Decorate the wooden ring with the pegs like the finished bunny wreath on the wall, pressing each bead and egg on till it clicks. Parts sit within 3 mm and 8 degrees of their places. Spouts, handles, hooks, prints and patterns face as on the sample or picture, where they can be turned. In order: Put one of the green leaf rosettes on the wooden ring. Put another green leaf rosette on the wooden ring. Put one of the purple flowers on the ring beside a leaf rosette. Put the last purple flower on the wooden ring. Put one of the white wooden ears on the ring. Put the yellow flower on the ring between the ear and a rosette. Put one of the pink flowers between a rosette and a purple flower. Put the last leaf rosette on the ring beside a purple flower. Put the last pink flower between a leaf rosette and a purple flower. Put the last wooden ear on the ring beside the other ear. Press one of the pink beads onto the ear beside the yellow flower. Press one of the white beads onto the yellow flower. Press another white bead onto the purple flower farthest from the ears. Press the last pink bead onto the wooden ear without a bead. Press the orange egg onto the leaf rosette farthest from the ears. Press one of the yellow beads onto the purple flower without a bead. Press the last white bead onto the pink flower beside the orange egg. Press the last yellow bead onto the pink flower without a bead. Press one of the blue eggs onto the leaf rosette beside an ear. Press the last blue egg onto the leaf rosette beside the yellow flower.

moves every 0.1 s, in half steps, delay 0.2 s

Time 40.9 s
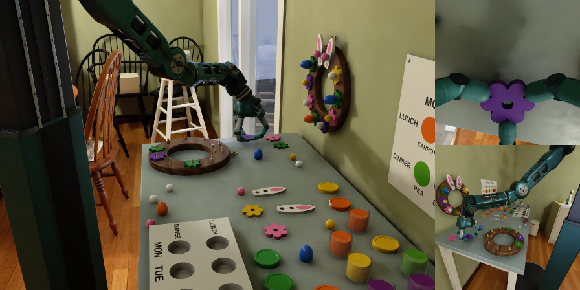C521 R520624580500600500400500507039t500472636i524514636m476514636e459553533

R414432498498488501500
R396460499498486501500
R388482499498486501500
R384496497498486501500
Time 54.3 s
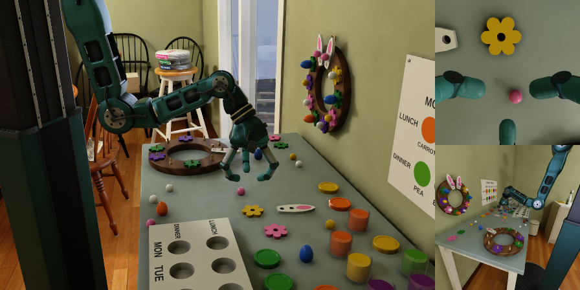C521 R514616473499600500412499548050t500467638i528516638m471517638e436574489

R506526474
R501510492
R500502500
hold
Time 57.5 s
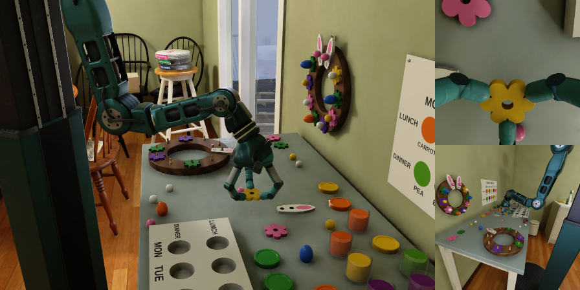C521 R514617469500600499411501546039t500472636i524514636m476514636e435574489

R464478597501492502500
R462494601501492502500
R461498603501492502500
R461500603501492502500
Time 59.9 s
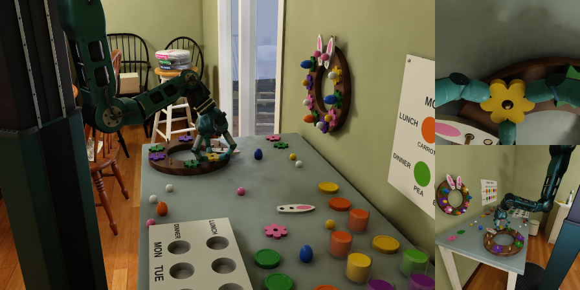C521 R491626532500600500404500527038t500472636i524514636m477513635e424575494

R500500500
Rt500503499i497498499m502499500
Rt500501499i499499499m501500499
Rt500499500i501500500m500500499
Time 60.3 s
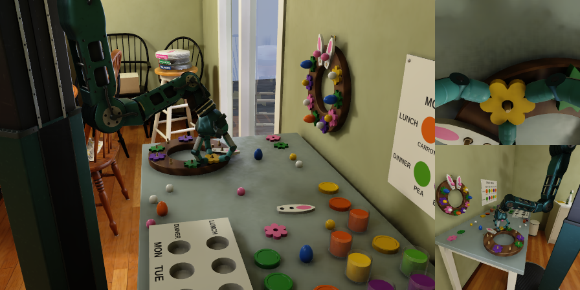C521 R491626532500600500404500527038t500472636i524514636m477513636e424575494

Rt500498500i501501500m499501499
Rt500497500i502501500m498501499
Ri502501500
hold
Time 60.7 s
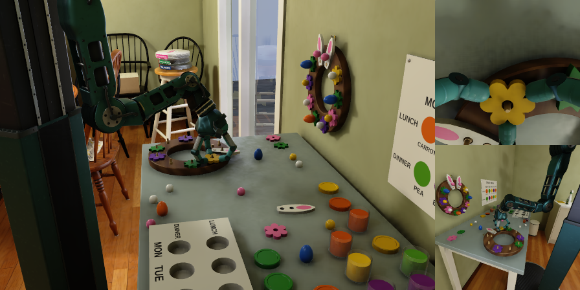C521 R491626532500600500404500527041t500471636i525514636m476514636e424575494

Rm499501500
R500498500t500499500m499501501
R500490500
R502478496i501500500m499501501
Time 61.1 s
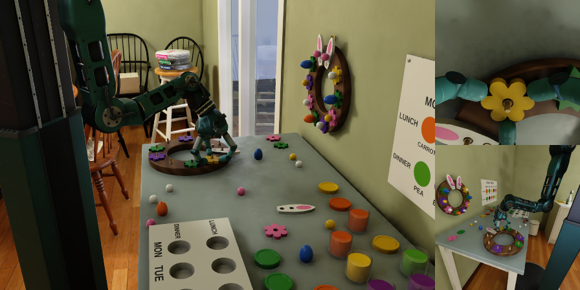C521 R491626532500600500404500527044t500469636i526515636m474515635e424575494

R510456480500504500500
R518442457500510500500
R530452429500516500500
R538472406500522500500
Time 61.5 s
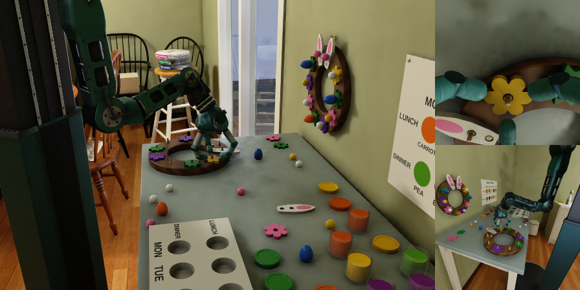C521 R492620529500600500404500529046t500469636i527516636m473515636e424575494

R543488392498526501500
R544496391500526500500
R544500391500526500500
R544500391497526500500
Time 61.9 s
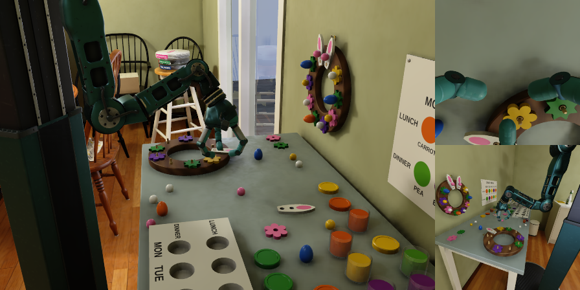C521 R500614510500600500410500544046t500468636i527516636m473516636e426575493

R544500391497526500500
R544500391497526500500
R546500390499528498500
R546500390499528498500
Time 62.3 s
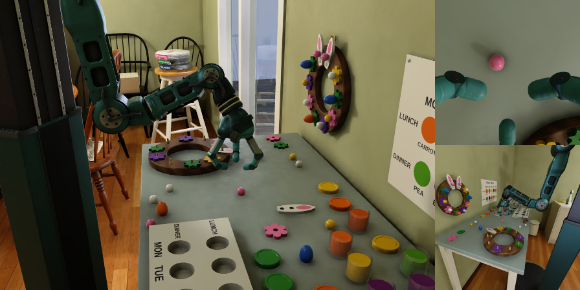C521 R509614487499600501420499560046t500468636i527516636m473516636e433574491

R544502391499526498500
R544502391498526501500
R544508391498526501500
R544514397497526500500
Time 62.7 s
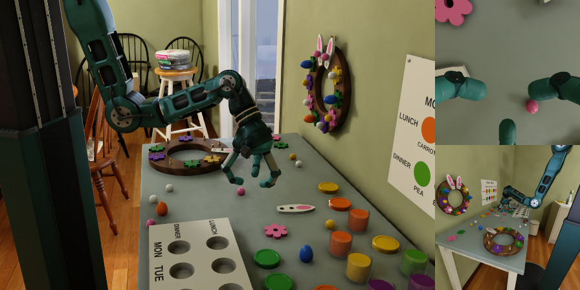C521 R518614464500600501433499574046t500468636i527516636m473516636e445571486

R533528419499522498500
R523536446499516498500
R511528475499510498500
hold
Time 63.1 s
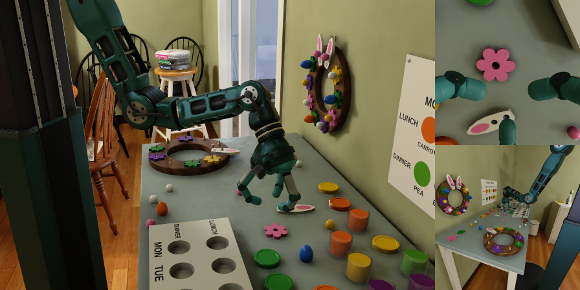C521 R526619445499600501446499584046t500468636i527516636m473516636e455567479

hold
hold
R500500500
hold
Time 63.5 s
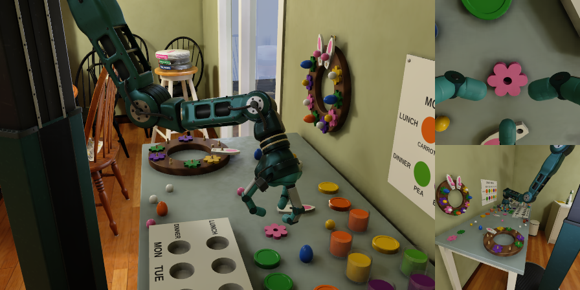C521 R527621443500600501449499586046t500468636i527516636m473516636e455567479

R500512500t500499501i501501501m498501501
R500532500
R500546500498498501500
R500546500
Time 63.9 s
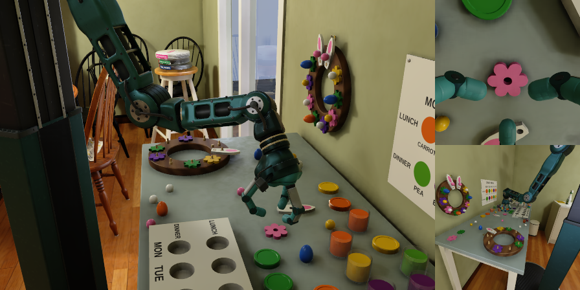C521 R527623443500600501449500586047t500468636i527516637m472516636e455567479

R500536500
R500528500
R500518500
hold
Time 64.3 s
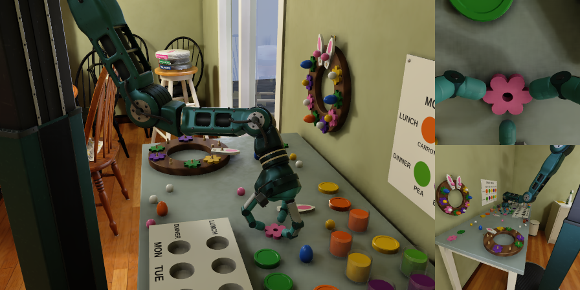C521 R527631443499600500448500585049t500468637i528516637m471516637e456567479

hold
Rt500502500i498499500m503498500
Rt500505500i496498500m505497500
hold
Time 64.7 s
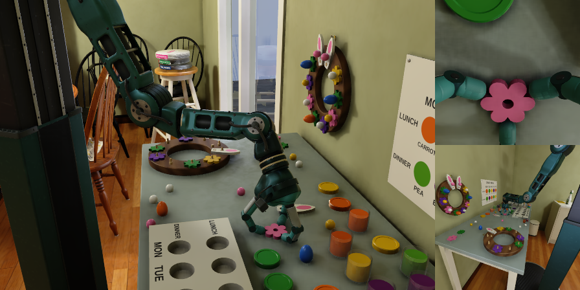C521 R527633443500600500448500585048t500468637i528516637m472516637e456567479

Ri495497500m504497500
Rt500503500i495497500m502499500
Rt500502499i498499499m502499499
Rt500504498i497498498m504497498
Ri496498497m505497497
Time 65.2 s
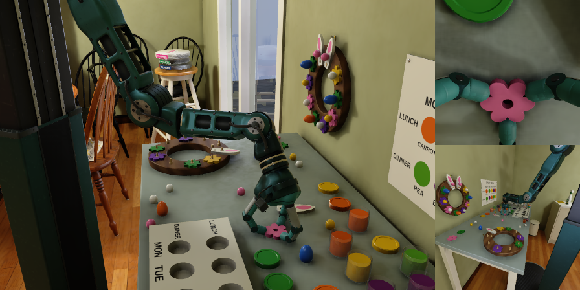C521 R527633443500600500448500585039t500472637i524514637m476514636e456567479

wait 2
R500480500
R498458501
R495428506
R486410518500496500500
R471410538500492500500
